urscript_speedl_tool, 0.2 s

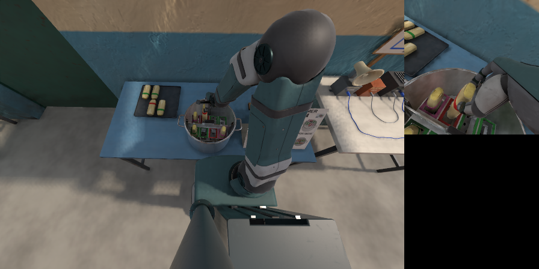R 18 649 464, -27 96 -5, 7 7 99, 24, tips 16 20 124, 15 73 125, 6 45 64. Base. Head 0 66. Camera 890, 0 91 41, 100 0 0

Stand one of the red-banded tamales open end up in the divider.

speedl(in_tool([-0.025, 0.003, 0.071, 0.00, 0.00, 0.00]), a=5)
rq_move(231)
set_thumb([0.000, 0.000, 0.000])
set_index([0.000, 0.000, 0.000])
set_middle([0.000, 0.000, 0.000])
set_base([0.000, 0.000, 0.00])
set_head([0.00, 0.00])
